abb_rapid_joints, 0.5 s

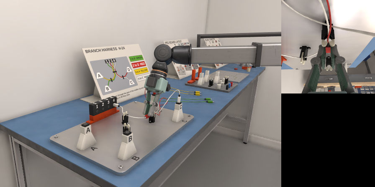R joints -23 86 183 203 24 -78 -71, 825 428 62, -1 43 -90, -100 -1 0, 10. Torso joints 679. Base. Camera 391 1113 383, 54 -79 -29, -82 -57 2
MoveAbsJ [-22.9,86.5,182.8,202.6,24.4,-77.6,-71.2], vmax, fine, tool0;
g_MoveTo 9.8;
Set_torso [678.8];
Set_base [0.0,0.0,0.0];

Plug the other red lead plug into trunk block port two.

MoveAbsJ [-23.9,86.6,185.1,204.7,24.1,-76.9,-69.4], vmax, fine, tool0;
g_MoveTo 0.0;
Set_base [0.2,0.0,0.0];
